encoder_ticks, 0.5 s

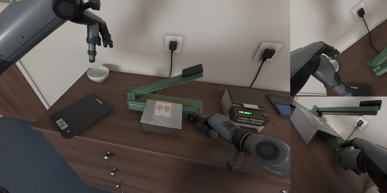R joints 87 92 -123 129 -48 -21 136, 489 -133 866, 36 25 -90, 74 51 44, 0, tips 35 77 94, 30 113 120, 6 40 65, -13 37 59. L joints 52 75 -16 121 74 -98 48, 544 263 1125, 0 0 -100, -100 0 0, 96, tips 17 13 122, 29 -106 123, 6 -107 125, -18 -107 121. Torso joints 562. Camera 130 17 1324, 73 16 -67, 22 -98 0
3041,3092,649,3515,1504,1808,3594,0,35,77,94,30,113,120,6,40,65,-13,37,59,2641,2904,1870,3424,2893,936,2598,96,17,13,122,29,-106,123,6,-107,125,-18,-107,121,562

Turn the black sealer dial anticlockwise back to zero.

3058,3047,627,3520,1568,1771,3545,0,35,77,95,29,107,122,6,40,65,-13,37,59,2644,2903,1869,3423,2893,935,2599,96,17,13,122,29,-106,123,6,-107,125,-18,-107,121,562
